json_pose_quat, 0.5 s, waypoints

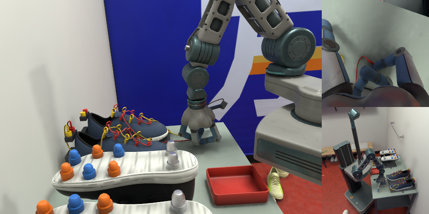R 380 125 0, 4 -12 -99, -38 92 -13, 83, tips 0 -126 136, 7 0 130, 0 -24 98, -8 0 130. Base. Camera -122 708 433, 72 -60 -34, -66 -75 -7
{"arm": {"position": [0.380, 0.125, 0.000], "rotation": [0.009, -0.193, 0.979, -0.063], "gripper": 0.083, "thumb": [0.000, -0.126, 0.136], "index": [0.007, 0.000, 0.130], "middle": [0.000, -0.024, 0.098], "ring": [-0.008, 0.000, 0.130]}, "base": [0.000, 0.000, 0.000]}

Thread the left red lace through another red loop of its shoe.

{"arm": {"position": [0.379, 0.127, -0.006], "rotation": [0.011, -0.194, 0.979, -0.061], "index": [0.009, 0.000, 0.131], "ring": [-0.005, 0.000, 0.127]}}
